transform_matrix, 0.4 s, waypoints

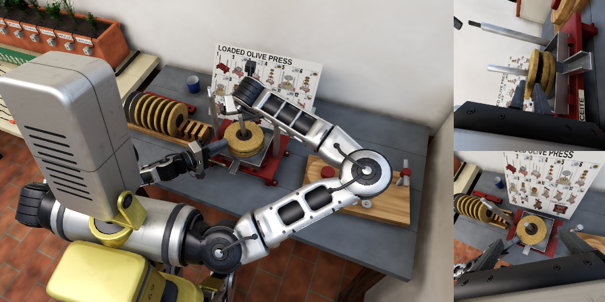R 461 -170 342, 54 20 -82, 35 -94 0, 110. L 459 -87 151, 70 -70 -11, -7 7 -99, 18. Base. Camera -142 -334 999, 55 22 -81, 25 -96 -9
right matrix: 0.768 0.348 0.538 0.461 0.283 -0.938 0.202 -0.170 0.575 -0.002 -0.818 0.342; gripper: 0.110
left matrix: -0.706 -0.075 0.704 0.459 -0.708 0.075 -0.702 -0.087 0.000 -0.994 -0.106 0.151; gripper: 0.018
base: 0.000 0.000 0.000

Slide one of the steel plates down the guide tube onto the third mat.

right matrix: 0.768 0.347 0.539 0.460 0.283 -0.938 0.201 -0.170 0.575 -0.002 -0.818 0.342
left matrix: -0.731 -0.036 0.682 0.473 -0.604 0.499 -0.621 0.055 -0.318 -0.866 -0.387 0.161
